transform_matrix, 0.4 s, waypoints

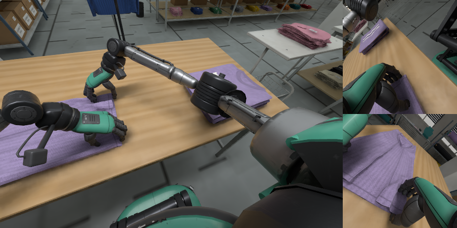R 586 73 17, 0 5 -100, 1 100 5, 59, tips 15 9 125, 21 84 125, 4 84 125, -13 84 122, -28 87 110. L 383 73 17, 0 5 -100, 0 100 5, 59, tips 15 -10 124, 21 -84 125, 4 -84 125, -12 -84 122, -28 -86 109. Base. Head -22 44. Camera 156 -31 425, 52 -27 -81, -37 -93 7
right matrix: -1.000 0.008 0.005 0.586 0.008 0.999 0.049 0.073 -0.004 0.049 -0.999 0.017; gripper: 0.059; thumb: 0.015 0.009 0.125; index: 0.021 0.084 0.125; middle: 0.004 0.084 0.125; ring: -0.013 0.084 0.122; little: -0.028 0.087 0.110
left matrix: -1.000 -0.002 0.002 0.383 -0.002 0.999 0.054 0.073 -0.002 0.054 -0.999 0.017; gripper: 0.059; thumb: 0.015 -0.010 0.124; index: 0.021 -0.084 0.125; middle: 0.004 -0.084 0.125; ring: -0.012 -0.084 0.122; little: -0.028 -0.086 0.109
base: 0.000 0.000 0.000
head: -0.383 0.769

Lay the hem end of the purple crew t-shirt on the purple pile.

right matrix: -1.000 0.008 -0.002 0.585 0.008 0.998 0.055 0.076 0.003 0.055 -0.998 0.014; gripper: 0.030; thumb: 0.016 0.031 0.121; index: 0.021 0.071 0.124; middle: 0.004 0.076 0.124; ring: -0.012 0.076 0.122; little: -0.028 0.078 0.109
left matrix: -1.000 -0.002 0.002 0.383 -0.002 0.998 0.062 0.077 -0.002 0.062 -0.998 0.014; gripper: 0.031; thumb: 0.016 -0.032 0.121; index: 0.020 -0.073 0.124; middle: 0.004 -0.077 0.124; ring: -0.012 -0.077 0.122; little: -0.028 -0.078 0.109
head: -0.382 0.769
